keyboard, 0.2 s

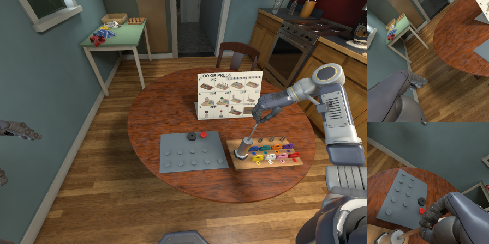R 315 432 416, -4 100 6, -98 -5 18, 0, tips 16 38 124, 24 53 125, 6 53 125, -10 42 56, -22 42 51. L -391 309 179, 0 100 0, 8 0 -100, 96, tips 15 12 123, 21 -106 124, 4 -106 125, -13 -107 122, -28 -104 102. Base. Camera 1472, 0 73 68, 100 0 0

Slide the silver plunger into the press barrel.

R> f16
